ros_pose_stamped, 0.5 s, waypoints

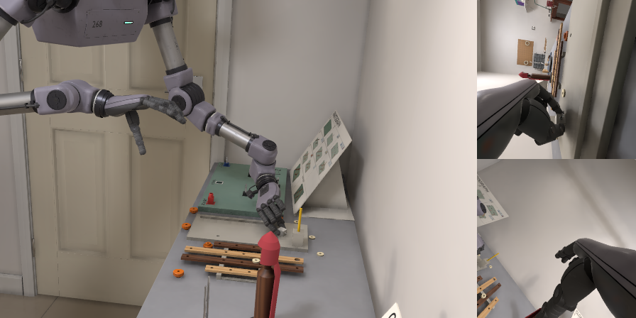R 351 -149 346, 70 8 -71, 60 48 64, 96, tips 15 -12 123, 26 105 124, 5 106 125, -16 106 122, -40 102 103. L 538 176 27, 72 -12 -69, -2 98 -20, 3, tips 14 -33 123, 22 -60 125, 5 -43 67, -11 -40 59, -27 -37 54. Base. Camera 1064 -1125 690, -44 84 -31, 88 48 6
right_pose: {position: {x: 0.3509, y: -0.1492, z: 0.3458}, orientation: {x: 0.457, y: 0.803, z: 0.225, w: 0.309}}
right_gripper: {position: 0.0960}
right_thumb: {thumb_x: 0.0150, thumb_y: -0.0121, thumb_z: 0.1231}
right_index: {index_x: 0.0259, index_y: 0.1055, index_z: 0.1244}
right_middle: {middle_x: 0.0050, middle_y: 0.1064, middle_z: 0.1253}
right_ring: {ring_x: -0.0161, ring_y: 0.1062, ring_z: 0.1217}
right_little: {little_x: -0.0397, little_y: 0.1020, little_z: 0.1032}
left_pose: {position: {x: 0.5379, y: 0.1760, z: 0.0274}, orientation: {x: -0.048, y: 0.917, z: -0.087, w: 0.386}}
left_gripper: {position: 0.0032}
left_thumb: {thumb_x: 0.0137, thumb_y: -0.0334, thumb_z: 0.1235}
left_index: {index_x: 0.0216, index_y: -0.0600, index_z: 0.1250}
left_middle: {middle_x: 0.0050, middle_y: -0.0433, middle_z: 0.0671}
left_ring: {ring_x: -0.0115, ring_y: -0.0402, ring_z: 0.0593}
left_little: {little_x: -0.0271, little_y: -0.0374, little_z: 0.0545}
base: {forward: 0.0000, left: 0.0000, turn_left: 0.000}

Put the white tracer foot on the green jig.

right_pose: {position: {x: 0.3508, y: -0.1491, z: 0.3458}, orientation: {x: 0.457, y: 0.803, z: 0.225, w: 0.309}}
right_index: {index_x: 0.0259, index_y: 0.1054, index_z: 0.1244}
right_middle: {middle_x: 0.0050, middle_y: 0.1063, middle_z: 0.1253}
right_ring: {ring_x: -0.0161, ring_y: 0.1062, ring_z: 0.1218}
left_pose: {position: {x: 0.4786, y: 0.2183, z: 0.0824}, orientation: {x: -0.099, y: 0.959, z: -0.040, w: 0.263}}
left_gripper: {position: 0.0000}
left_thumb: {thumb_x: 0.0180, thumb_y: -0.0515, thumb_z: 0.1175}
left_index: {index_x: 0.0206, index_y: -0.0410, index_z: 0.1170}
left_middle: {middle_x: 0.0050, middle_y: -0.0443, middle_z: 0.0632}
left_ring: {ring_x: -0.0115, ring_y: -0.0416, ring_z: 0.0566}
left_little: {little_x: -0.0271, little_y: -0.0384, little_z: 0.0525}
base: {forward: 0.0001, left: -0.0002, turn_left: 0.000}
